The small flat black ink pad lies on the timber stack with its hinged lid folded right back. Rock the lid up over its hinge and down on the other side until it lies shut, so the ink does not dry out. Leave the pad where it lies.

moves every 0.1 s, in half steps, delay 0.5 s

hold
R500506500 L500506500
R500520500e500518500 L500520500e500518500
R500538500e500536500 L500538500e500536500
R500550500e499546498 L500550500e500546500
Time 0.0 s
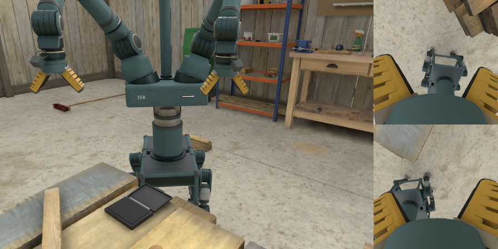C521 R404551454500600500400500490087e395461527 L531555462500600500400500490087e545459531

R500552500e499546498 L500550500e501546497
R500544500e500542500 L500544500e500542500
R500534500e501540504 L500534500e499538503
R500518500e500528506 L500520500e500528506
hold
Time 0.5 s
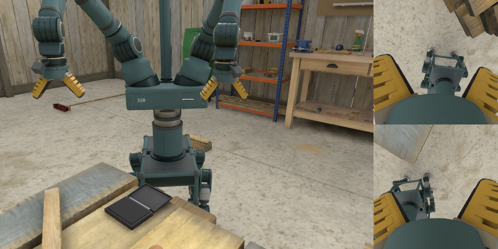C521 R404558454500600500401500490087e395467527 L531562462500600500401500490087e545465531

hold
hold
L500502500
L500502500500500500460
L493506494496504501460
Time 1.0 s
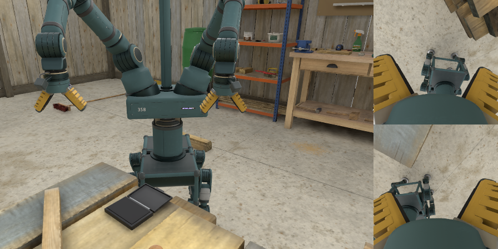C521 R404566454500600500400500490087e395475527 L531569462500600500400500490087e545473531

L482516485489510504460
L469528475481516505460
L458536467475522507460
L452538463471526509460
L452540463469524509460
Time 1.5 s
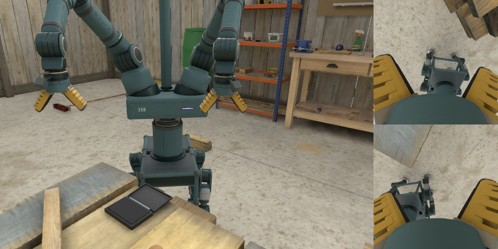C521 R404565454500600500400500490087e395475527 L530570462500600499400500491084e545473531

L452540463469524509460
L452540463469526509467
L452540463469526509500
L452542463469526509500
L452540463469526509500
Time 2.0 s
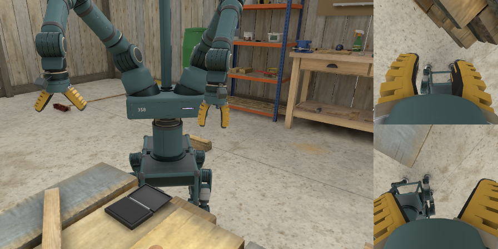C521 R404565454500600500400500490087e395475527 L520579454491597478401493511033e544477526

L452540463469526509500
L454540462471524509500
L454540462472526511500
L452540463470526511500
L454540462469526509500
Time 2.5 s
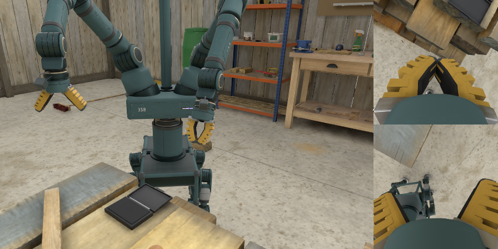C521 R404565454500600500400500490087e395475527 L507589444476587457407492536000e543486518

L460534468473522508500
L470526477481516505500
L484514487489508504500
hold
hold
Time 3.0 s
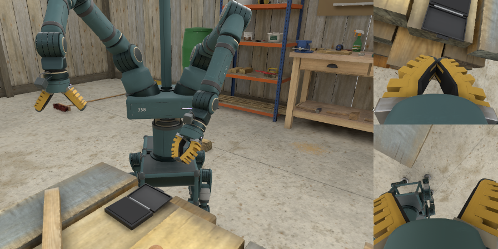C521 R404565454500600500400500490087e395475527 L495600434457571444418497558000e544501509

hold
hold
L496526495
L491550488500498500500
L485564482
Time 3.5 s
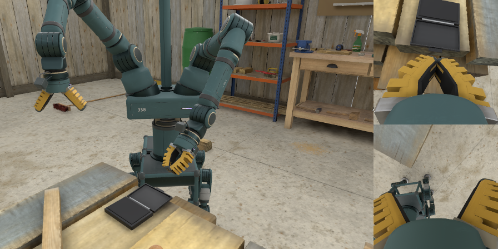C521 R404565454500600500400500490087e395475527 L490603431451564441423500564000e545508506

L481562477
L478552476
L480544475
L484528480
L488514485
L493496492
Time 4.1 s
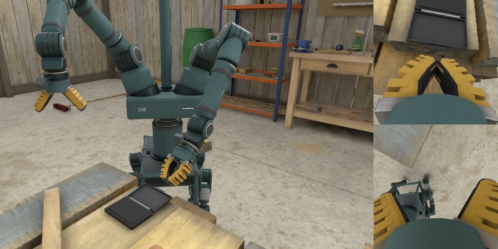C521 R404566454500600500400500490087e395475527 L488615427451564441423500563000e541518501

L496486495
L498470494
L496460495
L490454491
L488452485
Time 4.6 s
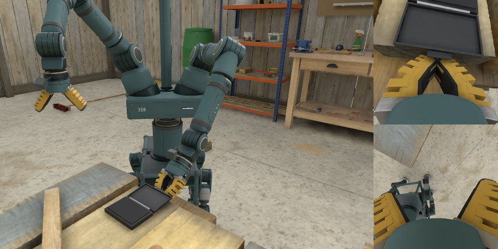C521 R404565454500600500400500490087e395475527 L484621423451564441423500563000e538527499

L484454480
L483458477
L478464474
L476470471
L473476467
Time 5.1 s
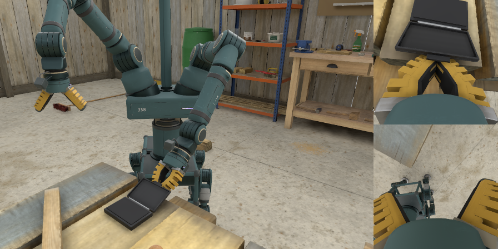C521 R404566454500600500400500490087e395475527 L482611421451564441423500563000e539521500

L471480464
L469488463
L468496461
L468504461
L469512463
